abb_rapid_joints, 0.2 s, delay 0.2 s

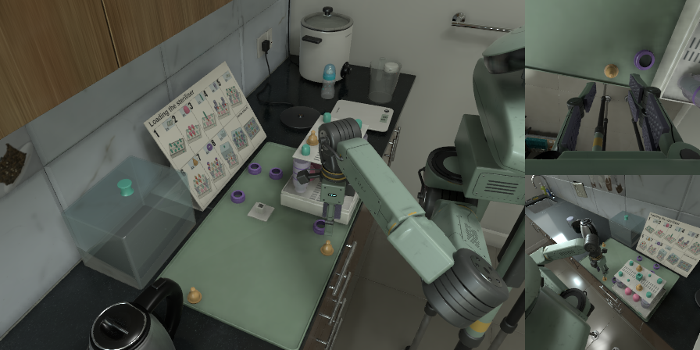R joints -89 106 58 137 56 98 -55, 485 68 974, -1 0 -100, -1 -100 0, 49. Torso joints 615. Base. Camera 461 786 1701, 20 -75 -64, -97 -24 -2
MoveAbsJ [-89.2,105.7,58.4,137.4,55.7,98.4,-54.7], vmax, fine, tool0;
g_MoveTo 49.2;
Set_torso [615.2];
Set_base [0.0,0.0,0.0];

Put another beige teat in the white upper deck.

MoveAbsJ [-90.2,103.2,63.8,141.1,61.4,95.2,-55.4], vmax, fine, tool0;
Set_torso [616.1];
Set_base [0.0,0.2,0.0];
